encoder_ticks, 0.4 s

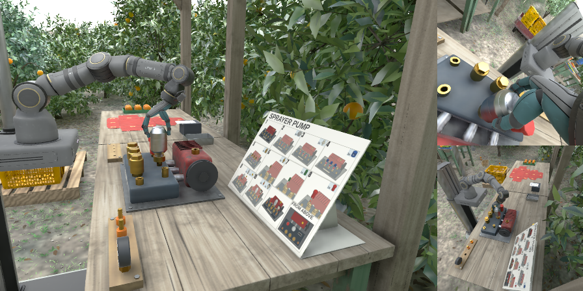R joints -1 62 -55 54 33 110 152, 464 -199 179, 9 -3 -100, -96 25 -10, 55, tips 13 3 104, 20 71 105, 4 70 106. Torso joints 588. Base. Camera 310 -1189 412, 35 90 -27, 94 -35 3
2036,2756,1421,2660,2420,3304,3778,55,13,3,104,20,71,105,4,70,106,588,0,0,2048

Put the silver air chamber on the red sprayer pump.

1870,2648,1413,2882,2206,3035,3349,69,13,-2,104,20,80,105,5,80,106,588,0,0,2048
